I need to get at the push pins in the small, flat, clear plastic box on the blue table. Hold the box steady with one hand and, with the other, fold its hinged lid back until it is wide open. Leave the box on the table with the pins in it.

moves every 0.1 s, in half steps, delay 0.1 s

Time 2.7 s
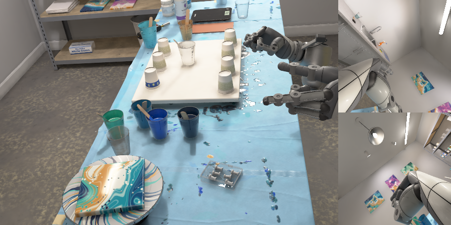C534 R541631521418489444453457577000t523549587i518554635m506547581r489543572e624712579 L535593405409490541541496591071t509509633i516390635m507453581r489457571e624626335

R487530476499488485500 L494546542493500488500t500488503i500513503m500500498r500500498
R482540471501482480500i500498499e497490514 L493568556488500483500t500499500i500501500m500500499r501500500
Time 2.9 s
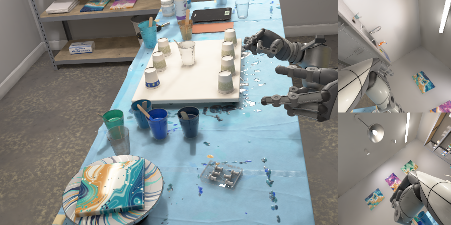C534 R539634518420492441448459575000t523548587i519552634m506547581r489543571e624712579 L534598409409494541541496591064t510504634i516395636m507453580r489457571e619627337

R481546469502480474500i500497499e494482523 L493582562485500478500t500498500i500502500
R483548469505480472500e491478527 L495588565483500475500t499490501i500508501m500500498r500499498
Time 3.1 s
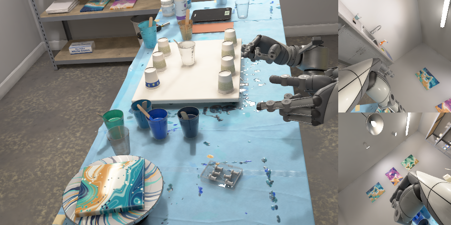C534 R537639514424500435440464571000t523548587i519551634m506547581r489543571e624710581 L533608415409503541541498591061t510503635i516397636m507453579r490457571e611630340

R485550470505480470500e490476526 L497590563484502473500t500479501i501521502m500500496r500500497
R484548472507480471500e487474528 L497590563481502475500t500503499i500496499m500500501r500500501
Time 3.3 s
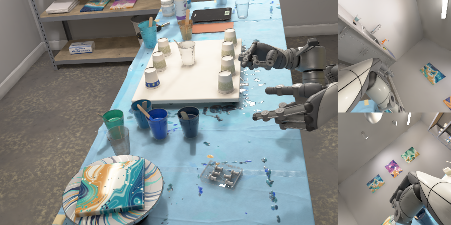C534 R535645510429508430431469566000t523548587i519549633m506547581r489543571e623708583 L533618421410514540541500591047t511493636i517407638m507453577r489456569e602635345

R484546473507480473500i500501501e485468529 L498590559481502475500t498506499i500494499m500500502r500500502e437508547
R484550473509480473500 L498592559483502475500t498514497i499485497m500500503e446482545
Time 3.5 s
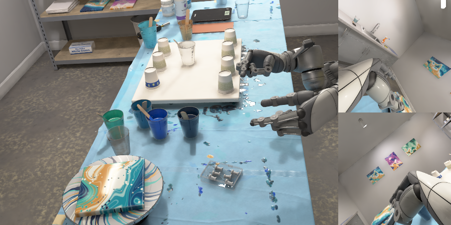C534 R534651507436517425424475560000t523548587i519550634m506547581r489543571e621705586 L532628428412525540541502591054t511497635i516401637m507453579r490457571e596636350

R484550473511480472500i500501501 L499592557485500476500e448474545
R484552473513480472500i500501500 L499594555485502476500i500495499e446484553
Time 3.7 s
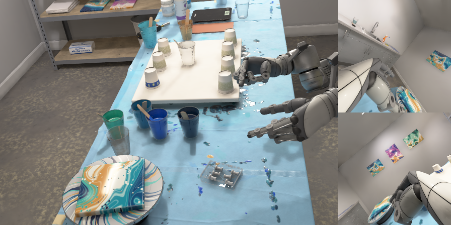C534 R532656504443525422418481554000t523548587i519551634m506547581r489543571e619702589 L532638433414534538542504591061t510502634i516396636m507453580r489456571e590634355

R482554471512480474500 L498594553485502476500t500502500e448486553
R482556471514480475500 L498596553487502478500e447486559
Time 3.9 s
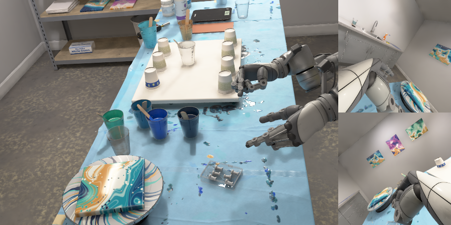C534 R530663501452533419413487547000t522548587i519549634m506547581r489543571e617698591 L531649439417543537543505590064t510503633i516394635m507453580r489456571e585632360

R481562469514480475500 L496598552488502481500e448490564
R479564468516480477500 L496598550492502484500e451496566
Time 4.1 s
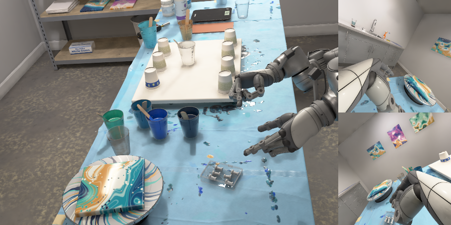C534 R528669497461542418409493540000t522547587i519549634m506547581r489543571e615693593 L531659444420549535543506590064t510504634i516394635m507453580r489456571e579631367

R478570464515476481500 L495602548493500488500e453500567
R476574461513474487500 L493602546e454498571
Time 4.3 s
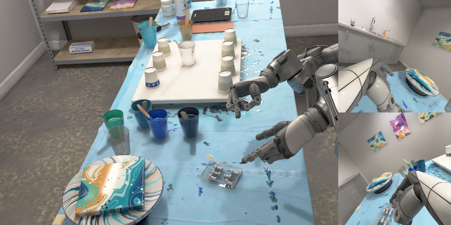C534 R526677493471548417405498532000t522547587i519549634m506547581r489543571e612690593 L530671449423553534544506590064t510504634i516394635m507453580r489456571e574631374

R474578463508472492500 L492598541e458502570
R477570466505474497500e485494486 L490586535e466506566
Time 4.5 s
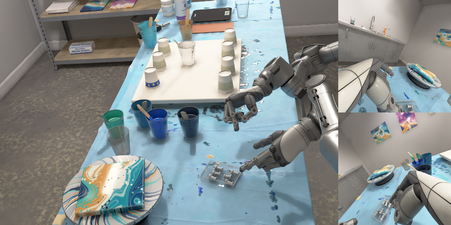C534 R524686489481552417402500522000t522547587i519549634m506547581r489543571e611688592 L529681454423554533544507590064t510504634i516394635m507453580r489456571e569631382

R482562471502478500500 L489576528e473510559
R487548476500484500500 L487556521e480504549
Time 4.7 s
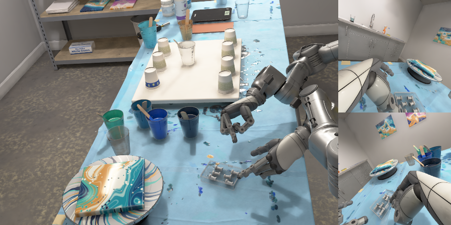C534 R522693486488553416401500514000t522547587i519549634m506547581r489543571e609689591 L527690457423554533544507590064t510504634i516394635m507453580r489456571e566632388

R490528483500488500500 L490534514e486496534
R498512491 L497514503e494498517
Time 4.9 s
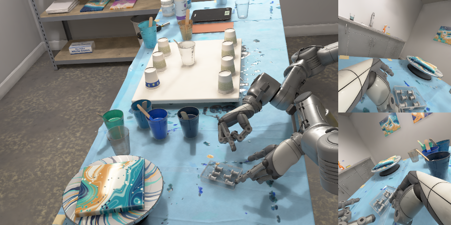C534 R521696484493553415400501509000t522547587i519549634m506547581r489543571e608688590 L525694459423554533543507590064t510504634i516394635m507453580r489456571e565632392

Le499500506
hold
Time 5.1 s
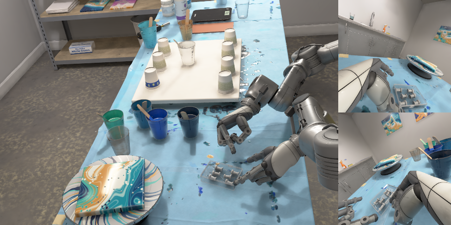C534 R521698483493553415400500508000t522547587i519549634m506547581r489543571e608688589 L526695459423555533544507590064t510504634i516394635m507453580r489456571e565632393

hold
L502498500
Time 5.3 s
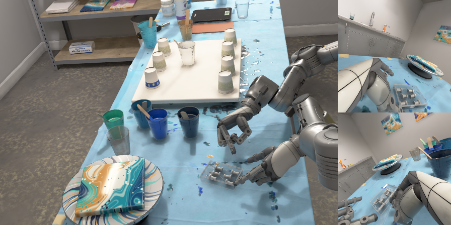C534 R521697483493553415400500509000t522547587i519549634m506547581r489543571e608688589 L525695459423555533544506590064t510504634i516394635m507453580r489456571e565631393

hold
hold
L504496501
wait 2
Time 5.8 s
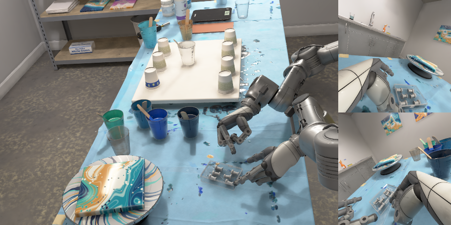C534 R521697483493553415400500509000t522547587i519549634m506547581r489543571e608688589 L526695459423555533544507590064t510504634i516394635m507453580r489456571e565631393

hold
R503504495 L493506504t500498500i500503500e496492509
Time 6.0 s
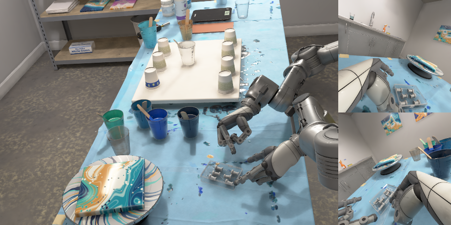C534 R521697483493553415400500509000t522547587i519549634m506547581r489543571e608688589 L526695459423555533544507590064t510504634i516394635m507453580r489456571e565631393

R505512487 L484516508t500496501i500504501e492488525
R506518483 L481522512t500487502i500512502m500500498r500500498e490486535
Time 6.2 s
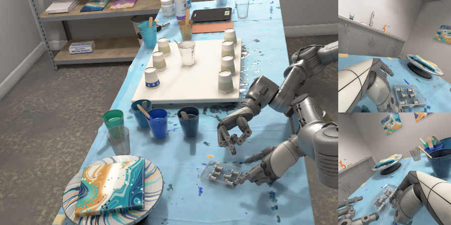C534 R521698482493553415400500509000t522547587i519549634m506547581r489543571e608689588 L524696460423554533544506590061t510502634i516397636m507453580r489456571e564630395

R504520483 L483528510t500498500i500501500m500500501r500500501e490490533
R503514486 L488522507t499496500i500504500m500500499r500500499e491492527
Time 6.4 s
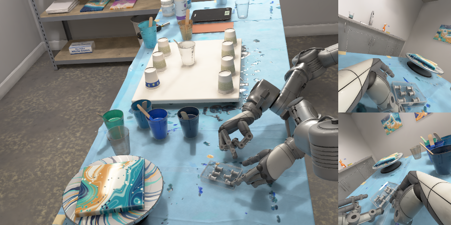C534 R521701480493553415400500509000t522547587i519549634m506547581r489543571e608691587 L522699461423555533544506590051t511495635i516403637m507453579r489456570e563629399

R503512488 L493520504t499490500i500510500m500500497r500500498e494500525
R502510492 L495514503t500504499i500496499m500500501r500500501e495498519
